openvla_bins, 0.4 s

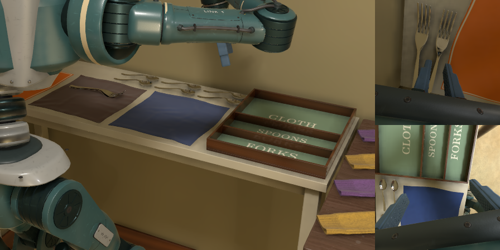R 99 -177 1427, 23 91 34, -12 37 -92, 110. L -506 -259 1912, 2 85 52, -44 48 -76, 22. Base. Camera 719, 1 -89 -46

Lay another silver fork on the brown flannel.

128 128 128 128 128 128 255 125 148 142 128 128 128 52 128 128 128
